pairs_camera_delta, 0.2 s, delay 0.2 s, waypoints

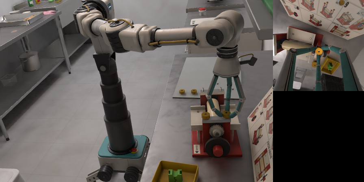R 294 71 980, 13 88 46, -40 47 -79, 22, tips 0 -15 199, 16 9 199, -15 9 199. Base. Camera 727, -13 -88 -46

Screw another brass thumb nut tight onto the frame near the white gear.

position x=+0 y=+0 z=-1 rotation rx=+7.9 ry=+52.8 rz=+27.7 grip=-14 thumb thumb_x=+0 thumb_y=+14 thumb_z=-5 index index_x=-18 index_y=-9 index_z=-6 middle middle_x=+17 middle_y=-12 middle_z=-8 | base forward=+0 left=+0 turn_left=+0.0
